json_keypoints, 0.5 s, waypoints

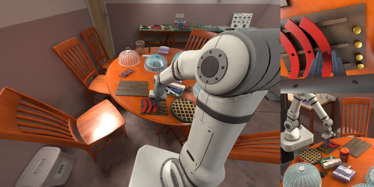R 429 168 41, 0 0 -100, 12 -99 0, 18. Camera 1 171 597, 66 18 -73, 26 -96 0
{"arm": {"points": [429.7, 168.4, 160.7, 426.8, 187.1, 40.7, 431.4, 149.8, 40.7]}}

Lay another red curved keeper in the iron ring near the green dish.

{"arm": {"points": [459.0, 122.3, 187.8, 453.7, 131.5, 67.9, 462.7, 113.7, 67.8]}}
